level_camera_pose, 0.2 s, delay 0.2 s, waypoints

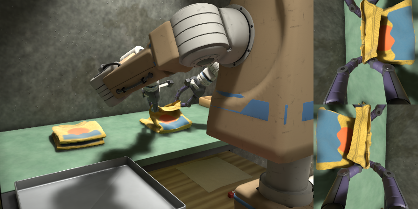R 94 285 1178, -62 72 31, -39 -63 67, 0, tips 0 -6 147, 0 10 148. L -14 285 1113, 3 72 69, 40 63 -67, 0, tips 0 7 147, 0 -10 148. Base. Camera 1175, 0 24 97, 100 -1 0
R523571544438572531461437567000t500500500i500500500 L496571528503572569540563433000t500500500i500500500 B500500500

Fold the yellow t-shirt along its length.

R523572545438572531461437567000t500519490i500472485 L497571528503572569540563433000t500481490i500528485
